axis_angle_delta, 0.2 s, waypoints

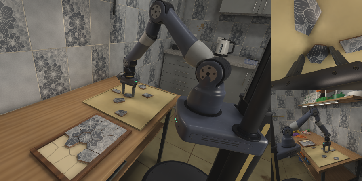R 469 -262 28, -1 0 -100, 93 -37 -1, 71. Base. Camera 277 659 479, 14 -90 -41, -98 -19 8

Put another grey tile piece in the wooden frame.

position: 0.0 0.0 -0.3; rotation: -0.50 -0.14 -0.86 0.3
